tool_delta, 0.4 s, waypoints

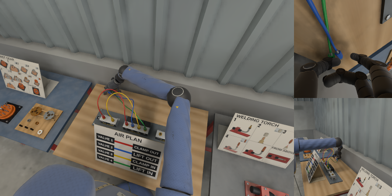R -339 1026 750, -56 82 10, -70 -41 -59, 0, tips 0 -18 167, 15 31 178, -15 -25 119. Base. Camera 1063, -1 84 55, 100 1 0

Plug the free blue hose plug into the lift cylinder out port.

R506499507500500500502t500495497i500500501m500500500 B500500500
